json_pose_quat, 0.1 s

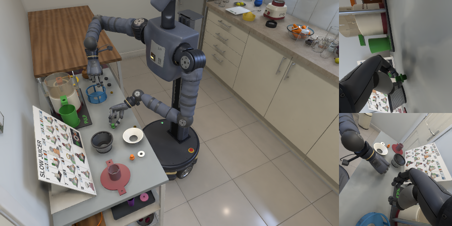R 410 -170 939, 0 0 -100, 42 91 0, 29, tips 15 24 124, 24 69 125, 6 69 125, -10 40 66, -22 39 60. L 452 15 771, 66 48 -58, -61 79 -5, 6, tips 15 -31 124, 16 -60 125, 7 -45 63, -10 -43 56, -22 -42 51. Base. Camera 778 880 1718, -47 -54 -69, -78 63 4
{"right": {"position": [0.410, -0.170, 0.939], "rotation": [0.001, 0.214, 0.977, 0.000], "gripper": 0.029, "thumb": [0.015, 0.024, 0.124], "index": [0.024, 0.069, 0.125], "middle": [0.006, 0.069, 0.125], "ring": [-0.010, 0.040, 0.066], "little": [-0.022, 0.039, 0.060]}, "left": {"position": [0.452, 0.015, 0.771], "rotation": [0.442, -0.299, 0.836, 0.129], "gripper": 0.006, "thumb": [0.015, -0.031, 0.124], "index": [0.016, -0.060, 0.125], "middle": [0.007, -0.045, 0.063], "ring": [-0.010, -0.043, 0.056], "little": [-0.022, -0.042, 0.051]}, "base": [0.000, 0.000, 0.000]}

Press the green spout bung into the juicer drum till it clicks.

{"right": {"gripper": 0.030, "ring": [-0.010, 0.041, 0.065], "little": [-0.021, 0.039, 0.060]}, "left": {"gripper": 0.010, "thumb": [0.015, -0.027, 0.124], "index": [0.016, -0.063, 0.125], "middle": [0.007, -0.045, 0.062], "ring": [-0.010, -0.043, 0.055], "little": [-0.021, -0.041, 0.051]}}
